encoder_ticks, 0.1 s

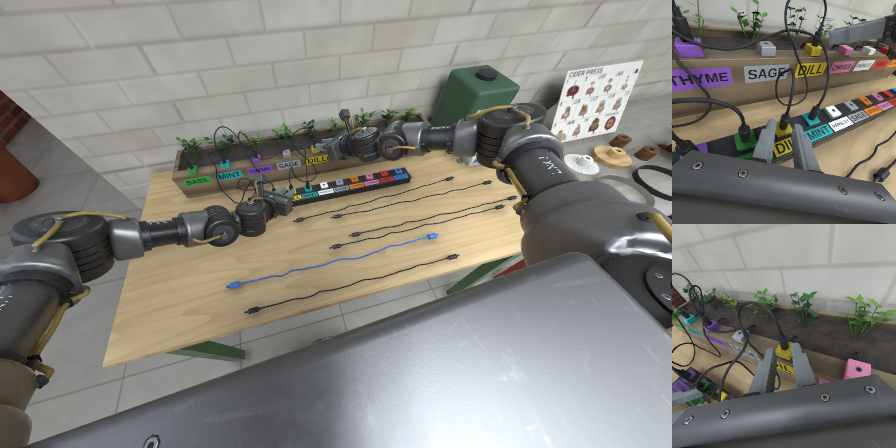R joints 79 37 -105 82 -3 -17 -90, 758 -178 144, 78 45 -44, 50 -86 2, 22. L joints 72 17 -114 87 9 -38 -92, 657 -23 64, 73 -51 -44, -58 -81 -2, 22. Torso joints 747. Base. Camera 119 -22 631, 53 -17 -83, -31 -95 0
2943,2465,858,2986,2012,1854,1026,22,2863,2241,755,3038,2148,1620,1006,22,747,0,0,2048

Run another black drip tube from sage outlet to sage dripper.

3034,2539,840,3114,1855,1854,1045,22,2929,2283,772,3147,1960,1602,1067,22,747,0,0,2048
